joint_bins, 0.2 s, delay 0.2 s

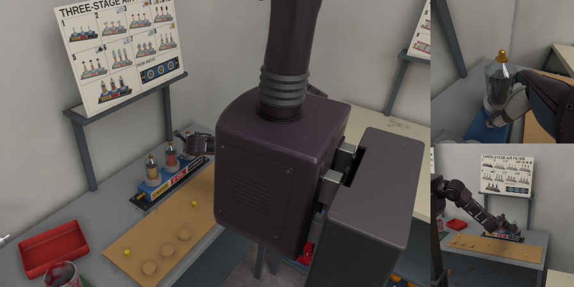R joints 19 36 -28 66 -11 -59 135, 532 -430 74, 59 -4 -81, -7 -100 0, 72, tips 13 -3 104, 20 81 106, 5 82 105, -8 34 55, -18 33 50. Torso joints 850. Base. Camera -91 410 852, 42 -70 -58, -85 -53 2

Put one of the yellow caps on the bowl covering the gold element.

116 143 133 169 139 102 125 226 128 128 128 128 128 128 128 128 128 128 128 128 128 128 128 128 128 128 128
